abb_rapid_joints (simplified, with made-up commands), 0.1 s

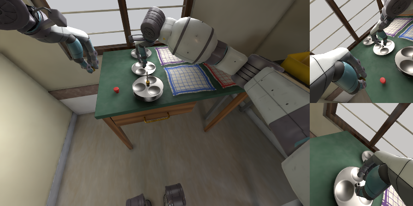R joints 105 37 -64 101 -131 80 -133, 839 -85 857, 0 1 -100, 98 18 0, 28, tips 21 34 153, 34 82 154, 9 82 154. L joints 112 54 -59 128 66 -89 52, 661 146 980, 0 -1 -100, -97 26 0, 6, tips 21 -43 153, 34 -68 154, 9 -71 154. Torso joints 289. Base. Head -14 54. Camera 247 -17 1228, 57 -14 -81, -24 -97 0
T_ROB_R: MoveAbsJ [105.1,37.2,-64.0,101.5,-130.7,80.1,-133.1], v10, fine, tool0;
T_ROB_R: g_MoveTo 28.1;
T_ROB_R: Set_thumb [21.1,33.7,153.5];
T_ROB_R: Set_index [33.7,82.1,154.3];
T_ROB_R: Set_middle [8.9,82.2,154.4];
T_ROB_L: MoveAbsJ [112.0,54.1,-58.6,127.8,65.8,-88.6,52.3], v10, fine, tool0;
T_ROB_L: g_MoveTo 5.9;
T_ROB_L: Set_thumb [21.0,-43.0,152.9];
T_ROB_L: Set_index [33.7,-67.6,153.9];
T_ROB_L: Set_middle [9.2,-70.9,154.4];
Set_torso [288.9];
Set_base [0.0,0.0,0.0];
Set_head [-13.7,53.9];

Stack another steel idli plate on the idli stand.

T_ROB_R: MoveAbsJ [104.6,37.3,-64.2,101.6,-131.0,79.7,-132.9], v40, fine, tool0;
T_ROB_R: g_MoveTo 27.9;
T_ROB_R: Set_thumb [21.4,33.8,153.1];
T_ROB_R: Set_index [33.7,81.9,154.3];
T_ROB_R: Set_middle [8.9,82.5,154.4];
T_ROB_L: g_MoveTo 0.0;
T_ROB_L: Set_thumb [23.2,-61.7,146.7];
T_ROB_L: Set_index [31.3,-57.4,149.6];
T_ROB_L: Set_middle [8.5,-62.5,150.4];
